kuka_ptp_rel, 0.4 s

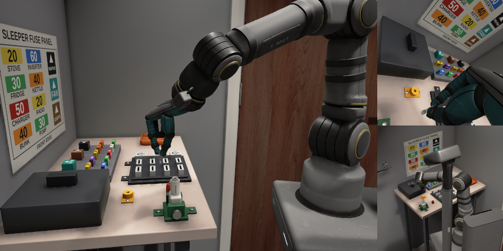R joints -43 -1 -10 114 136 -54 -97, 444 138 1010, 5 -2 -100, 89 -46 6, 0, tips 12 31 104, 14 45 105, 6 37 53. Torso joints 495. Base. Camera 314 629 1188, 14 -96 -24, -99 -15 2

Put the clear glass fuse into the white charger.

PTP_REL {A1 -1.59, A2 -2.64, A3 2.34, A4 3.17, A5 -0.65, A6 -2.20, A7 3.65}
